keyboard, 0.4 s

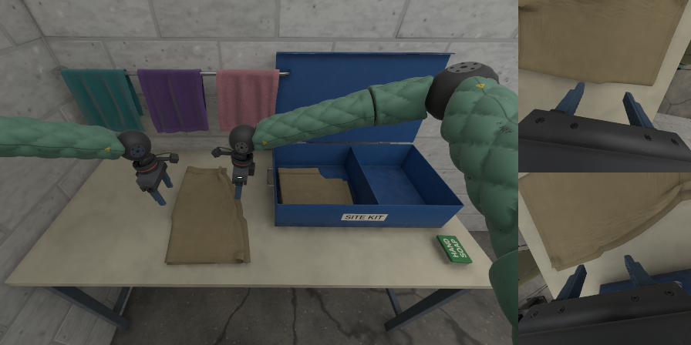R -71 576 529, -14 99 0, 0 0 100, 70. L -324 578 504, 14 99 0, 0 0 -100, 70. Base. Head 0 43. Camera 740, 0 69 73, 100 0 0

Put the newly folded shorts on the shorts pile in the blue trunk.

R> a11 f29 s2 L> f28 w6
